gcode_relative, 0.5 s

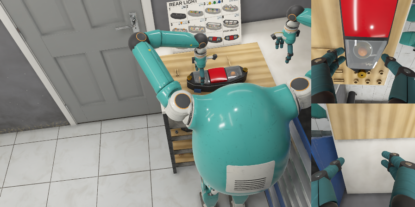R 403 -317 1042, 0 0 -100, 100 4 0, 89, tips 0 -54 145, 12 52 147, -12 52 146. L 387 99 971, 0 -1 -100, -100 -1 0, 88, tips 0 53 146, 12 -52 147, -12 -52 147. Base. Camera -637 251 2099, 61 7 -79, -5 -99 -12

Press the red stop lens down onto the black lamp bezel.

T2 G91 G1 X-0.1 Y0.3 Z20.2 A0.0 B0.0 C0.0 S88.4
